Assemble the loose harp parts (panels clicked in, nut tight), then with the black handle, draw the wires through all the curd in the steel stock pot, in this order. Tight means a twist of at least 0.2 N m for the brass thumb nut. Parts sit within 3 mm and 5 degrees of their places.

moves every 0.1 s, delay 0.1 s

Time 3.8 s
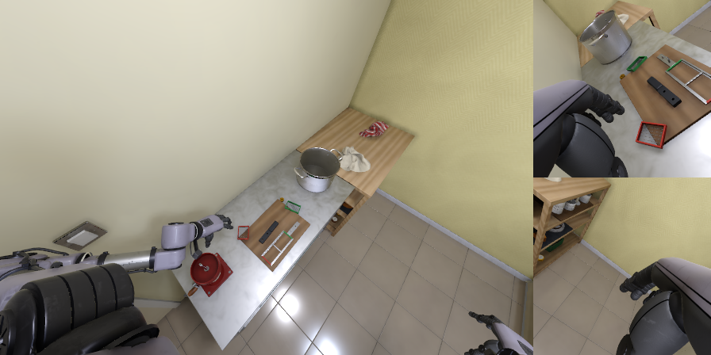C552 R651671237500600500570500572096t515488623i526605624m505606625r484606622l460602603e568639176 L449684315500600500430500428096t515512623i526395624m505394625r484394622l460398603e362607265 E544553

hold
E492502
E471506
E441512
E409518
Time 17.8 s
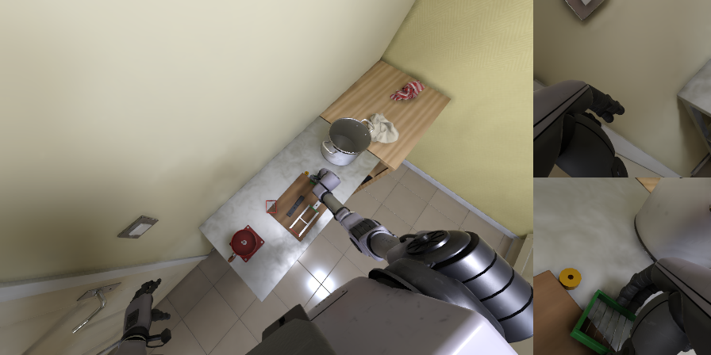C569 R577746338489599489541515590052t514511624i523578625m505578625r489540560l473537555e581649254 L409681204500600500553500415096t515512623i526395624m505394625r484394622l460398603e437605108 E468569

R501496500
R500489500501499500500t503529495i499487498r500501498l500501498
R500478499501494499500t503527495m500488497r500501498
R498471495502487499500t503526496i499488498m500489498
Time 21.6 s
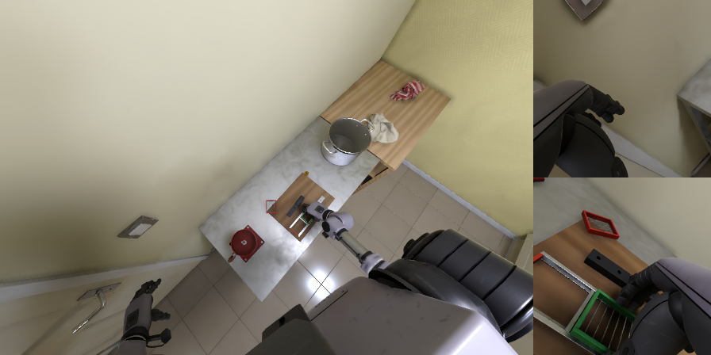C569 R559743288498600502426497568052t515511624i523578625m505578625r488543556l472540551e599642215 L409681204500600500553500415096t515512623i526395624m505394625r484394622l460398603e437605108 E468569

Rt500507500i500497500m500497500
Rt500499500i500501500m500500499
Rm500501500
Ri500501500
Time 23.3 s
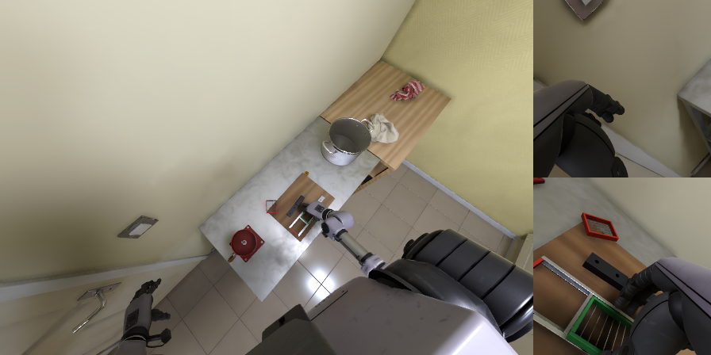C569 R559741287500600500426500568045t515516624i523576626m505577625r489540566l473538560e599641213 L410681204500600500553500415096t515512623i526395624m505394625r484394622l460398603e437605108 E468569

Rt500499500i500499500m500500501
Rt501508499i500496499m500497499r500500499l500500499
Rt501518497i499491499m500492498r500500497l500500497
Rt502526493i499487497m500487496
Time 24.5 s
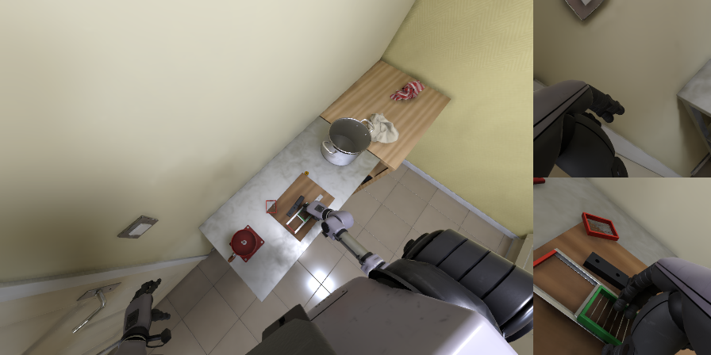C569 R559742288500600500426500568039t515520624i523574625m505574625r489540566l473538559e598642214 L409681204500600500553500415096t515512623i526395624m505394625r484394622l460398603e437605108 E468569

R501506499
R501505500
R501506499
hold
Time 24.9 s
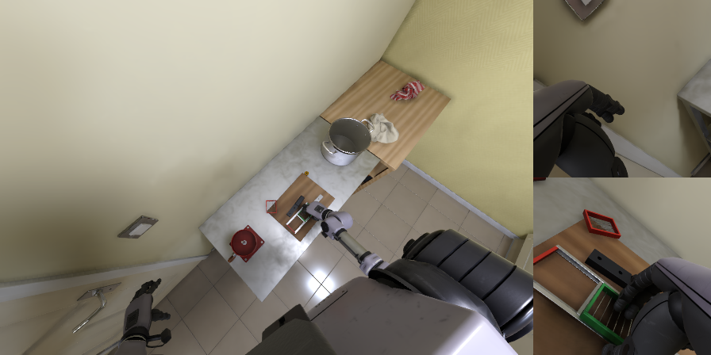C569 R558743288499600501426499568037t515520624i523572625m505572624r489540566l473538559e598642215 L409681204500600500553500415096t515512623i526395624m505394625r484394622l460398603e437605108 E468569

R502506498i500502501m500502501
Rm500503501
Rm500504502
Ri500503502
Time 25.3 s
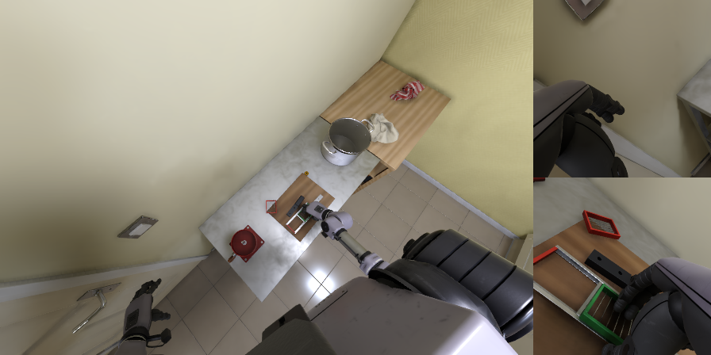C569 R558743288498600501426498568038t515520624i523572625m505573625r489540566l473538559e598642215 L410682204500600500553500415096t515512623i526395624m505394625r484394622l460398603e437605108 E468569

Rm500504502
R502507498
R502509498i500504501
R502511498m500504501
Ri500505500
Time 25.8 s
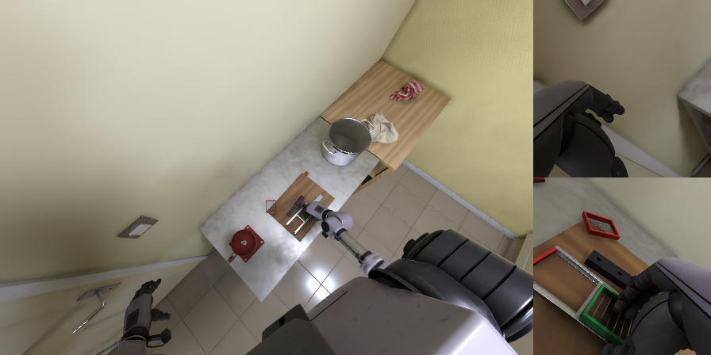C569 R558743288498600502426497568037t515520624i523571625m505573625r489540566l473538559e598642215 L410682204500600500553500415096t515512623i526395624m505394625r484394622l460398603e437605108 E468569

R503512497
Ri501507501m500505502
hold
hold
R503512497i501508502m500505503
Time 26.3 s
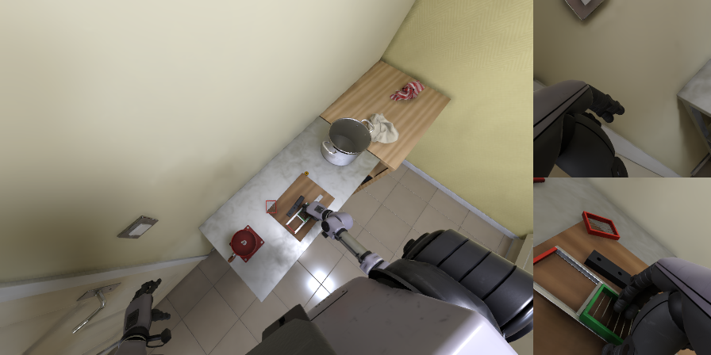C569 R558744288497600502426497567038t515520624i523572624m505573624r489540566l473538559e598642215 L410682204500600500553500415096t515512623i526395624m505394625r484394622l460398603e437605108 E468569

R503513497m500506503
R503515497
Ri501509502
R504515496
Ri501510503m500507504
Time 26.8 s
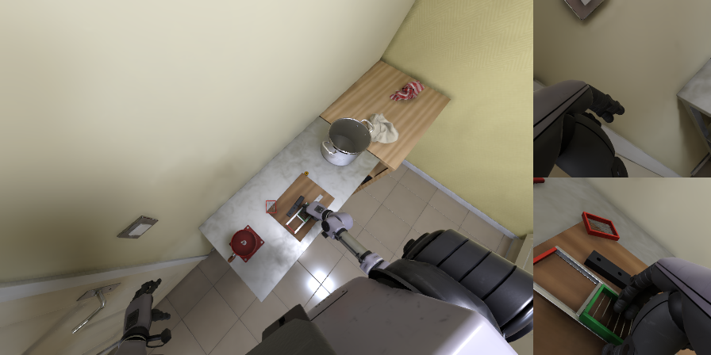C569 R558744288497600502426496567037t515520624i523571624m505573624r489540566l473538559e598642215 L410682204500600500553500415096t515512623i526395624m505394625r484394622l460398603e437605108 E468569

Ri501511503
Rm500508504
R503516497i501512502
R503518497
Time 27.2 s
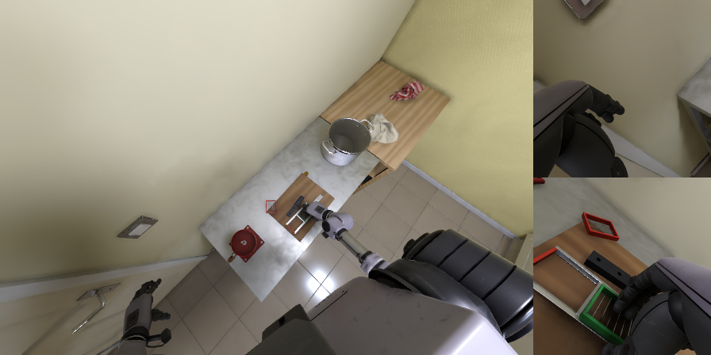C569 R558743288496600503426496567038t515520624i523572626m505573625r489540566l473538559e599642215 L410682204500600500553500415096t515512623i526395624m505394625r484394622l460398603e437605108 E468569

R503519497
Ri501513501
hold
Ri501514501m500509503
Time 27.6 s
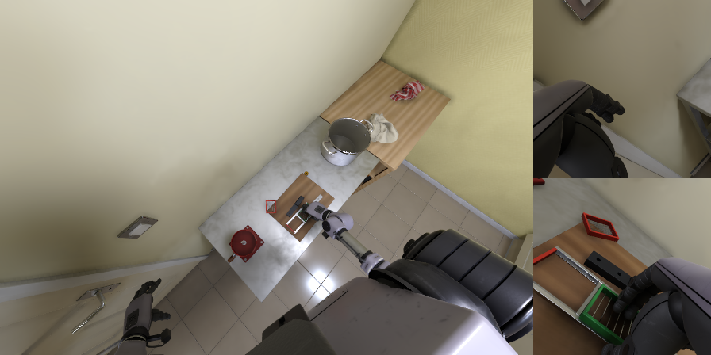C569 R558744288496600503426495567038t515520624i523572625m505573625r489540566l473538559e599642215 L410682204500600500553500415096t515512623i526395624m505394625r484394622l460398603e437605108 E468569

hold
R503517496i501515502
R502510498
R500503499m500509504
R499497500i501512501
R500493500i500496499m500507503
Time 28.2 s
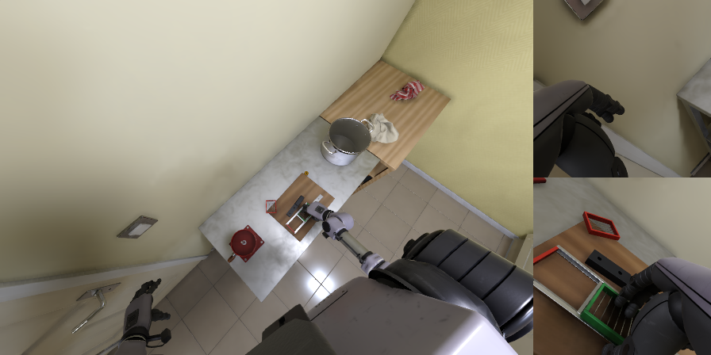C568 R559744289498600502426498568045t515520624i524584627m505576626r489540566l473538559e598643216 L409682207500600500553500415096t515512623i526395624m505394625r484394622l460398603e436606111 E468569

R500492501i499492499m500502501
R500493500i499490499m500494498
Rm500493497
hold
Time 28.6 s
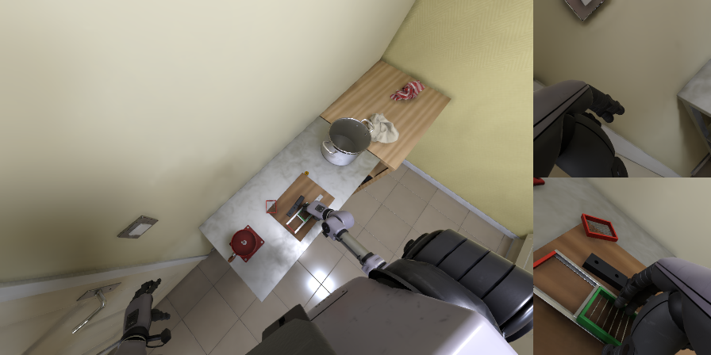C568 R559741289500600500427500568041t515519624i523575626m505576627r489540566l473538559e599642215 L409682207500600500553500415096t515512623i526395624m505394625r484394622l460398603e436606111 E468569

Ri500498500m500498499
hold
R499500501
R497500504500502500500
R493500507500503500500
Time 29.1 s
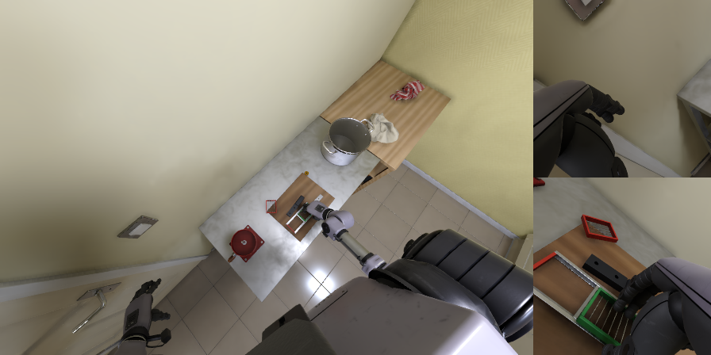C569 R558740288500600500427500569039t515520624i523574626m505574626r489540566l473538559e599641213 L410681204500600500553500415096t515512623i526395624m505394625r484394622l460398603e437605108 E468569

R491501509500503499500
R492501508500503499500
R495500505500502500500
hold
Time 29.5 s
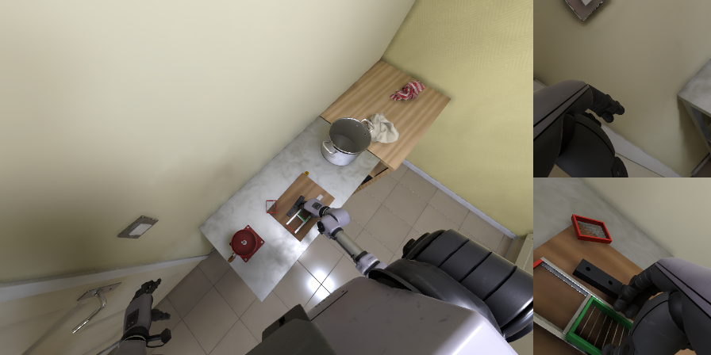C569 R555740291500600500430500571039t515520624i523574626m505574626r489540566l473538559e595643214 L409681204500600500553500415096t515512623i526395624m505394625r484394622l460398603e437605108 E468569

hold
hold
R501502499501500501500t500498501i500502500m500502500
R502503499502500502500t500495501i501506500m500505500
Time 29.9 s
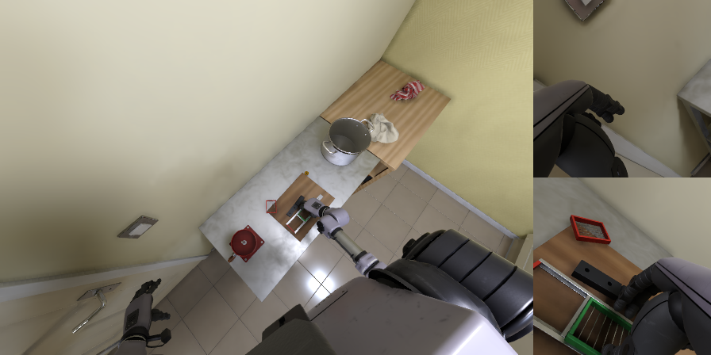C569 R555740291499600501430499571042t515518624i523575626m505576626r489540566l473538559e595643214 L409681204500600500553500415096t515512623i526395624m505394625r484394622l460398603e437605108 E468569

R502502499t500492501i501509500m500508500
Rt500491500i501509500m500509500
R500503500
R500505500
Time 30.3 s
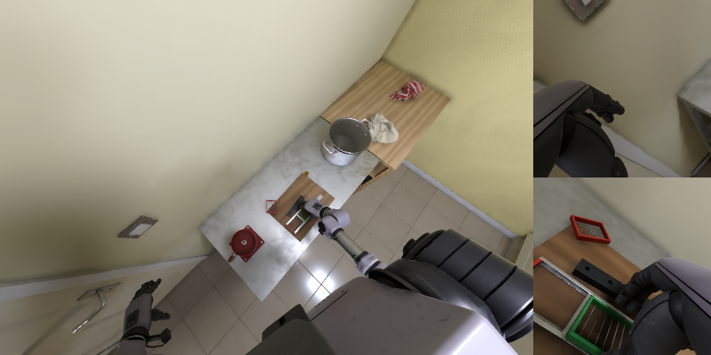C569 R556741291499600502430498571061t514509625i524585626m505585626r489540566l473538559e596643214 L409681204500600500553500415096t515512623i526395624m505394625r484394622l460398603e437605108 E468569

R499504500
hold
hold
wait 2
R500502500
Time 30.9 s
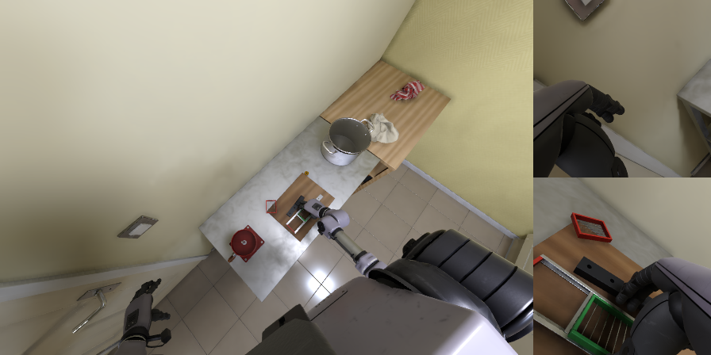C569 R555742291499600502430498571061t514509625i524585626m505585626r489540566l473538559e595643215 L409681204500600500553500415096t515512623i526395624m505394625r484394622l460398603e437605108 E468569

R500503500
R500503500
R500503500
R500503500
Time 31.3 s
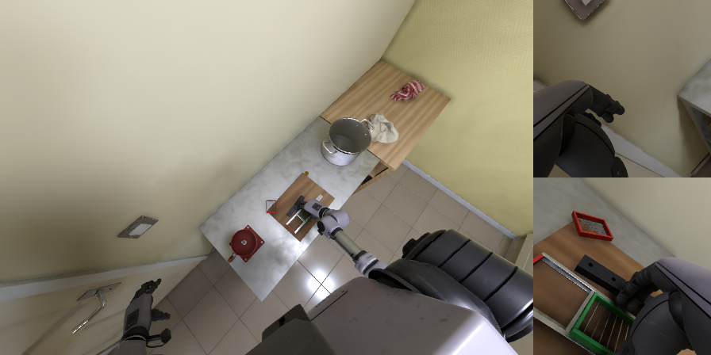C569 R556743291499600502430498571061t514509625i524585626m505585626r489540566l473538559e595644215 L409681204500600500553500415096t515512623i526395624m505394625r484394622l460398603e437605108 E468569

R500502500
R500502500
R500503500
R500503500
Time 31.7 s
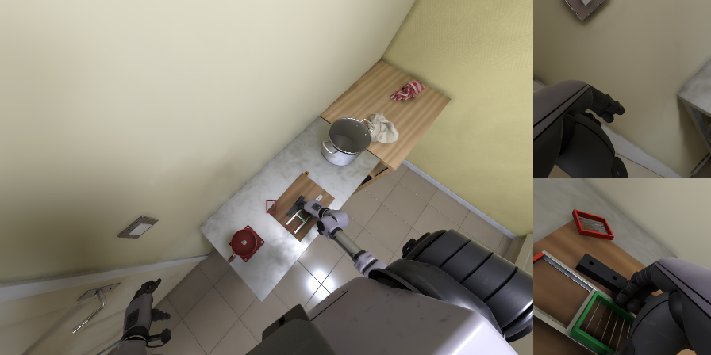C569 R555744291498600502430497571062t514508625i524585626m505585625r489540566l473538559e594644216 L409681204500600500553500415096t515512623i526395624m505394625r484394622l460398603e437605108 E468569

R500499500
R500499499t501500500
hold
hold
hold
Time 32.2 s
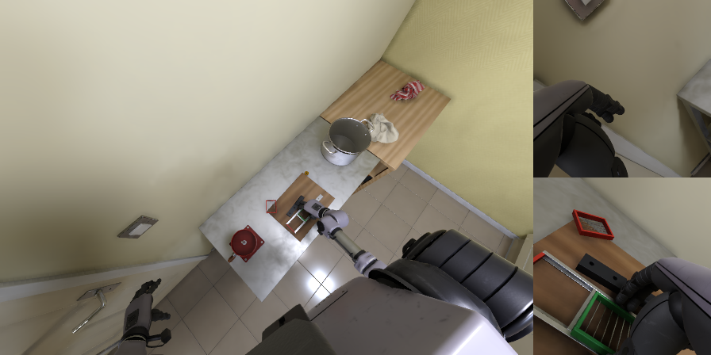C569 R555744291498600502430498571060t515509625i524584626m505585626r489540566l473538559e594644215 L409681204500600500553500415096t515512623i526395624m505394625r484394622l460398603e437605108 E468569

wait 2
R500501500t500501500m500498500
Rt500504500i500497500m500495500
hold
Rt500499500i500496500m500495500
Ri500496500m500495500
Ri500496500m500499500
Rt500505500i500499500m500498500
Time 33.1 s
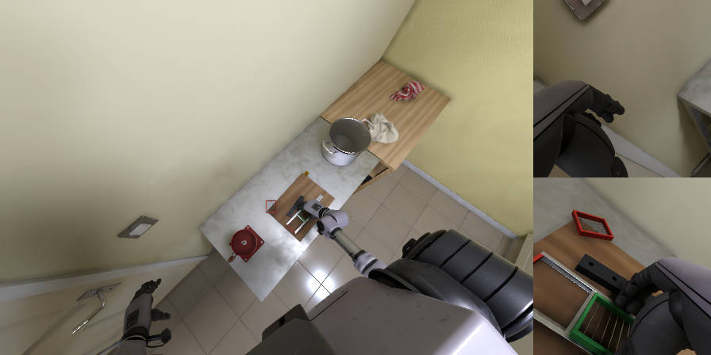C569 R555744291498600502430497571058t515507625i523580626m505582626r489540566l473538559e594644215 L409681204500600500553500415096t515512623i526395624m505394625r484394622l460398603e437605108 E468569

Rt500514499i500495499m500494498r500501498l500500498
Rt500509499i500498499m500496499r500500497
Rt500509500i500496500m500494499r500500497l500500497
Rt501510500i500495500m500493499r500501498
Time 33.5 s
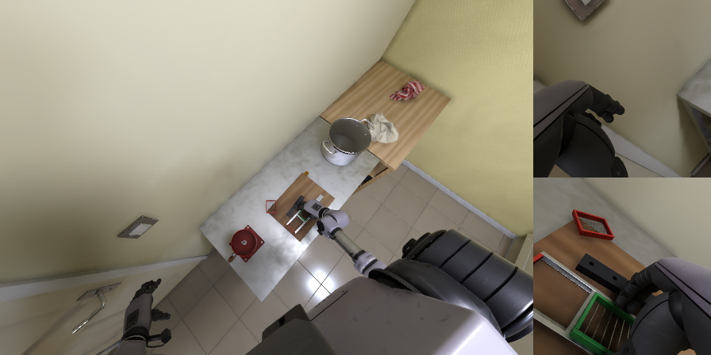C569 R555744291498600502430498571056t515509625i523579626m505582625r489541562l473538556e594644215 L409681204500600500553500415096t515512623i526395624m505394625r484394622l460398603e437605108 E468569

Rt501512500i500494500m500492499r500501498l500501498
Rt501513499m500492499r500501498
Rt501515499i499493499m500491498l500501499
hold
R501500500t501517498i499492499m500490498r500500498l500500498
Rt501518498
R500500500t502519498i499491499m500489498r500501498
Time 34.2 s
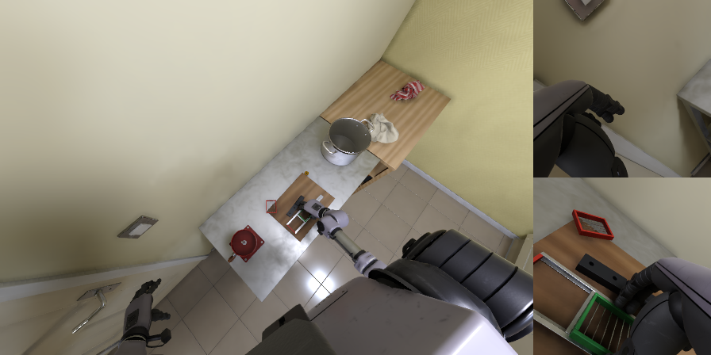C569 R556744291499600502430498571056t515510624i523579626m505582626r488541559l473539553e594644215 L409681204500600500553500415096t515512623i526395624m505394625r484394622l460398603e437605108 E468569

Rt502520498i499490499m500488498
Rt502521497m500487497l500501499
Rt502523497i499489498r500500499
hold
Rt502524497i499488498m500486497r500501499l500500499
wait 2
R500500500
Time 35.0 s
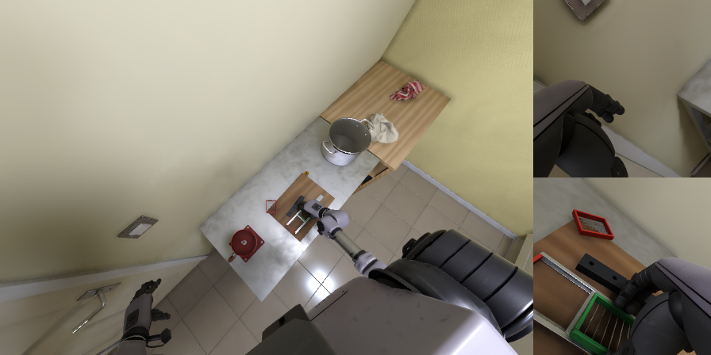C569 R556744291499600502430498571055t515510624i523579626m505582626r488543557l472540551e594644215 L409681204500600500553500415096t515512623i526395624m505394625r484394622l460398603e437605108 E468569

hold
R500499500
hold
R500499500
R500498500
R500497500
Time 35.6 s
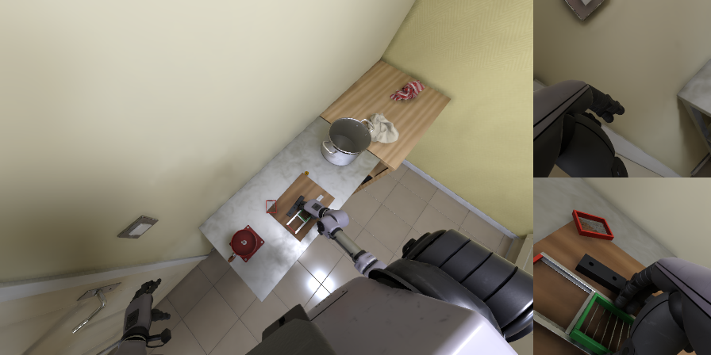C569 R556743291499600502430498571055t515510624i523579626m505582626r488543557l472540551e595644215 L409681204500600500553500415096t515512623i526395624m505394625r484394622l460398603e437605108 E468569

R500497500
R500496500
R500496500
R500497500
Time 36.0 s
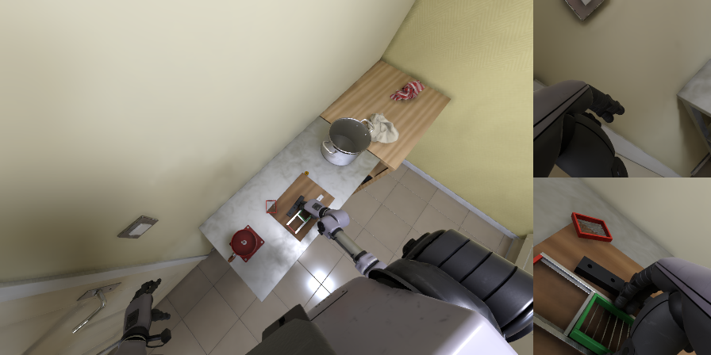C569 R556742291499600501430498571055t515510624i523579625m505581626r488543557l472540551e595643214 L410681204500600500553500415096t515512623i526395624m505394625r484394622l460398603e437605108 E468569

R500498500
Rt501521496i499492499m500491498r500500499l500501499
Rt499487502i501509501m500508502r500498507l500498506
hold
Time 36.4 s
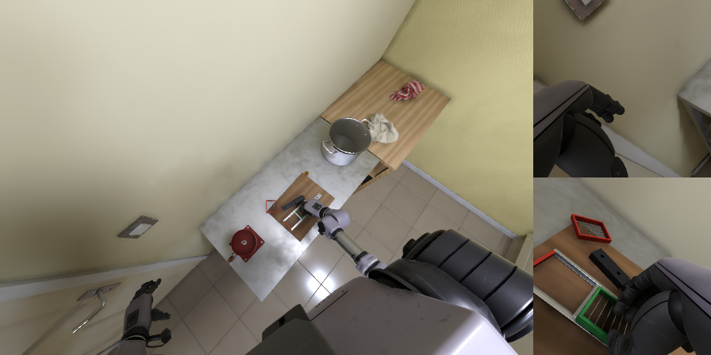C569 R556741291499600502430498571031t516527623i523572625m505573624r488542560l473538554e596643214 L409681204500600500553500415096t515512623i526395624m505394625r484394622l460398603e437605108 E468569

Rr500499506l500499505
Rr500499504l500500504
Rt500503500m500500501
R501500499500501500500t500507500i500496500m500496500
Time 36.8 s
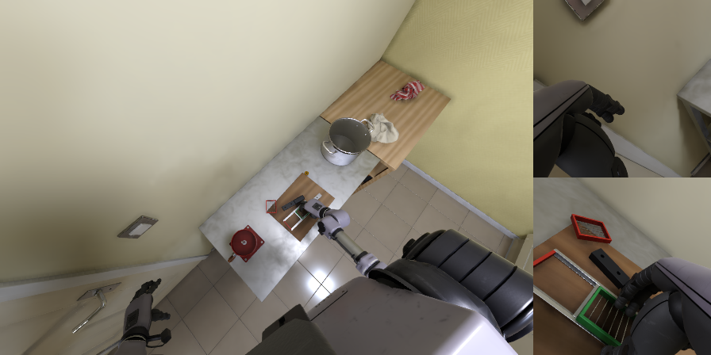C569 R556741291499600502430498571042t515519624i523577625m505577626r489540566l473538560e596643214 L409681204500600500553500415096t515512623i526395624m505394625r484394622l460398603e437605108 E468569

R503500497499503499500t500510500i499493500m500492500
R504500496499504499500t500504500i499490500m500490499
R504500496499504499500t500503500i499491500m500495500
R503500498t499503500i500497500m500495500
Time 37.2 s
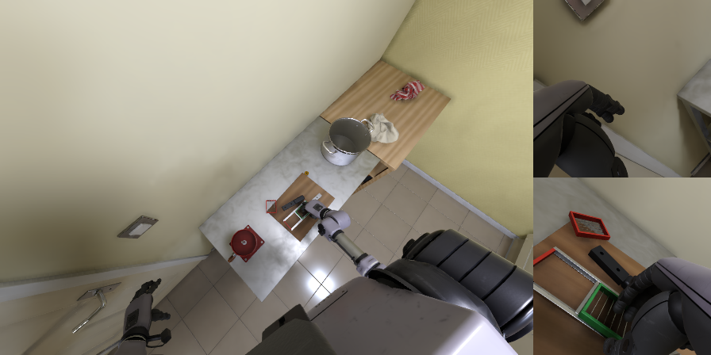C569 R557741289500600500433500575026t515526624i522567625m505567625r489540566l473538560e595643212 L409681204500600500553500415096t515512623i526395624m505394625r484394622l460398603e437605108 E468569

Ri500497500
Rt500501500i500499500m500499500
Rt501507498i500495499m500497498r500500499l500500499
Rt500501500i500499500m500499500r500500501l500499500
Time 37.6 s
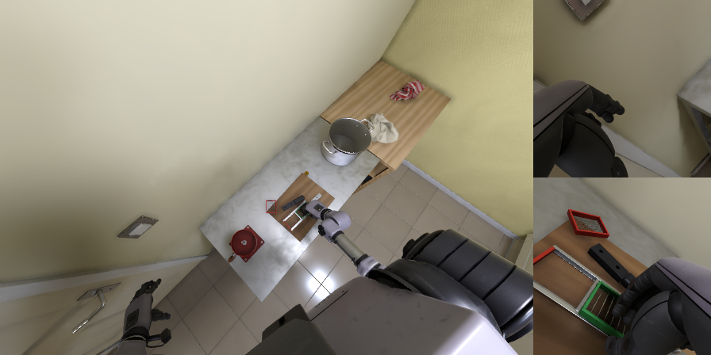C569 R557741289500600500434500575017t515531623i522563624m505564624r489540565l473538559e595643212 L409681204500600500553500415096t515512623i526395624m505394625r484394622l460398603e437605108 E468569

Rt500505499i500499500m500497500r500500499l500500499
Rt501511497i500496499m500495499r500500497l500500498
Rt500498501i500501501m500501501r500500501l500500501
Rm500503501r500500502l500500501
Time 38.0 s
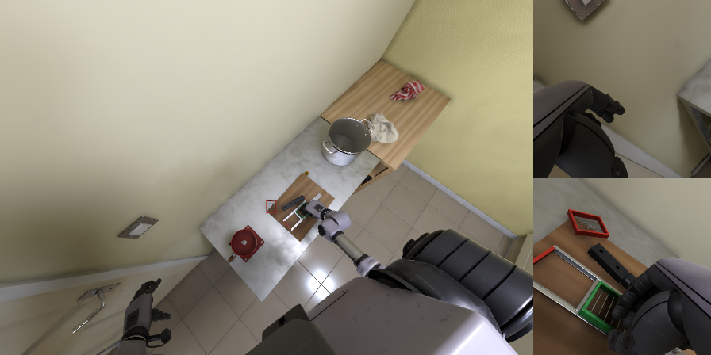C569 R557741289500600500434500575009t516537622i522561624m505561624r489540564l473538558e595643212 L409681204500600500553500415096t515512623i526395624m505394625r484394622l460398603e437605108 E468569

R500501500r500500502
R500502500i500501500
R500503500
R500503500
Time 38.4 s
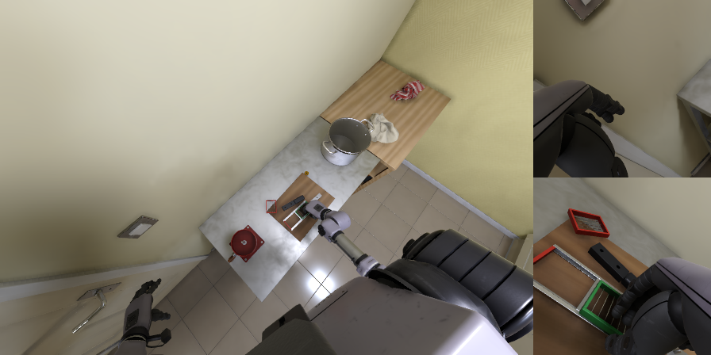C569 R557742289500600500434500575019t515530625i522564625m505564625r489540566l473538559e595643213 L409681204500600500553500415096t515512623i526395624m505394625r484394622l460398603e437605108 E468569

R500503500
R500503500
R500503500
R500500499
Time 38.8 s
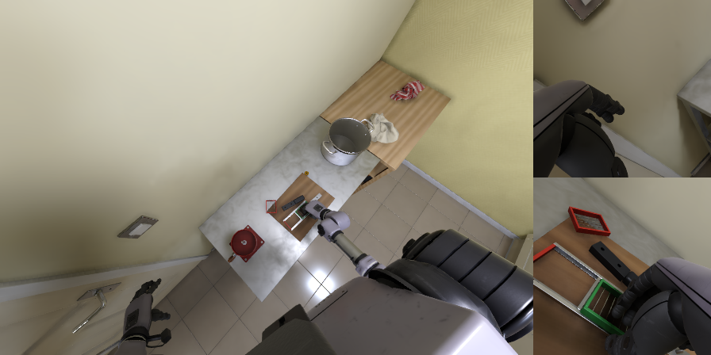C569 R557743289500600501434499575019t515530625i522564625m505563625r489540566l473538559e595643213 L409681204500600500553500415096t515512623i526395624m505394625r484394622l460398603e437605108 E468569

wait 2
R500500500
Rm500501500
hold
Rt500504500i500497500m500497500
Rt500506500i500495500m500496500
Rt500506500i499495500m500495500
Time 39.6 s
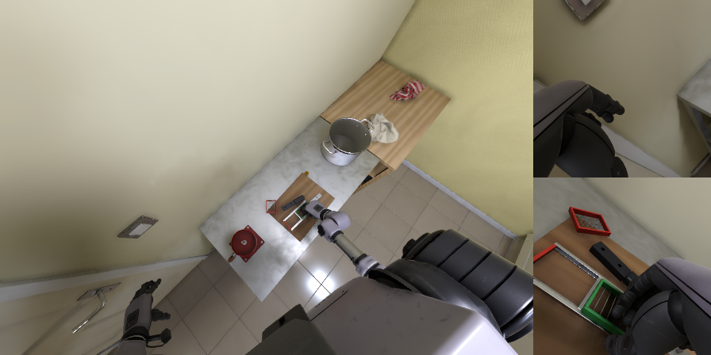C569 R557742289500600500434500575014t515533625i522562626m505562625r489540566l473538559e595643213 L409681204500600500553500415096t515512623i526395624m505394625r484394622l460398603e437605108 E468569

Rt500505500i499494500m500495500
Rt500505500i499494500m500495500
Rt500505500i499493499m500495500
Rt500500499i499492499m500495500
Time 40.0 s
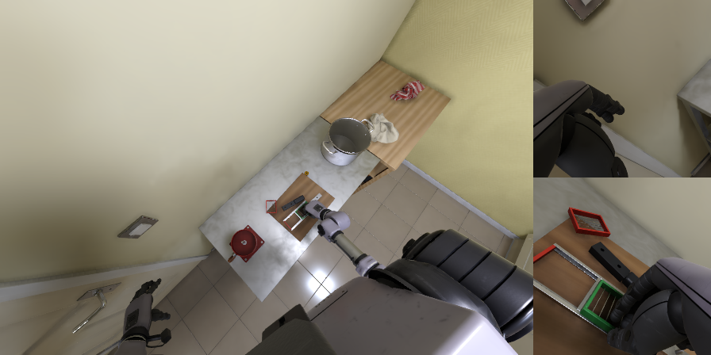C569 R557742289500600500434500575004t515537625i521557626m505556625r489540566l473538559e595643213 L409681204500600500553500415096t515512623i526395624m505394625r484394622l460398603e437605108 E468569

Rm500495500
Rt500507498i500498499m500499499
R501501499t501515496i500497498m500498498r500500498l500500498
Rt502521494i500494497m500495497r500500497
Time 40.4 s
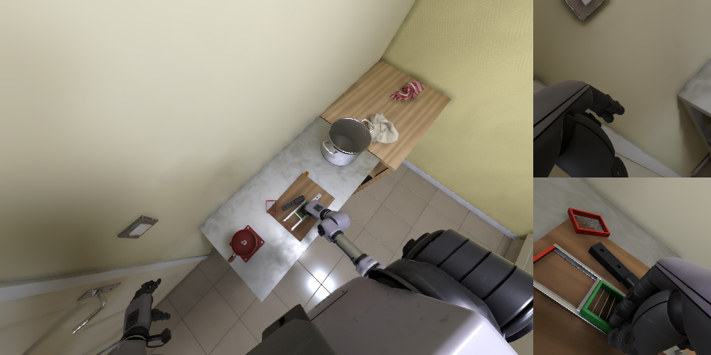C569 R557742289500600500434500575001t515538624i521553626m505553625r489540566l473538559e595643213 L409681204500600500553500415096t515512623i526395624m505394625r484394622l460398603e437605108 E468569

Rt502519493i499490496m500493496r500500497l500500497
Rt502517494r500500497
Rr500500497l500500498
Rr500500497l500500498
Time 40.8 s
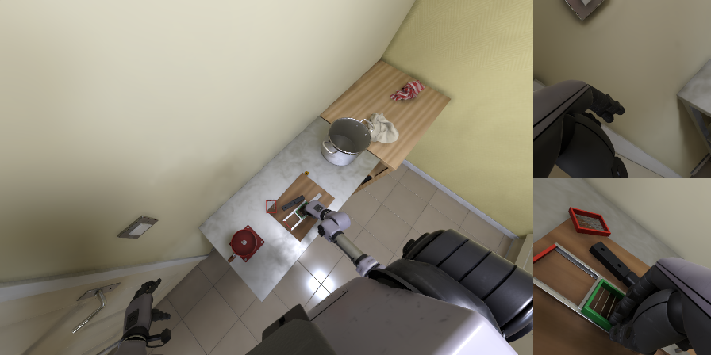C569 R557742289500600500434500575000t514540624i521554626m505554625r489540561l473538556e595643213 L409681204500600500553500415096t515512623i526395624m505394625r484394622l460398603e437605108 E468569

hold
Rr500501497l500501498
hold
Rr500501498l500501498
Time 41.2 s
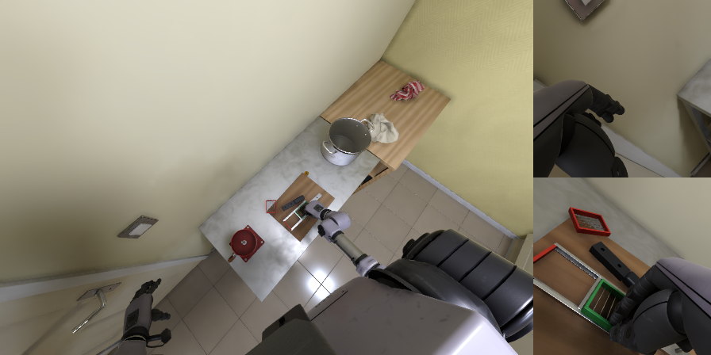C569 R558742289500600500434500575000t514540624i521554626m505554625r488541557l473539553e595643213 L409681204500600500553500415096t515512623i526395624m505394625r484394622l460398603e437605108 E468569

hold
R500500501t503517494r500501498l500501498
hold
R500499500
hold
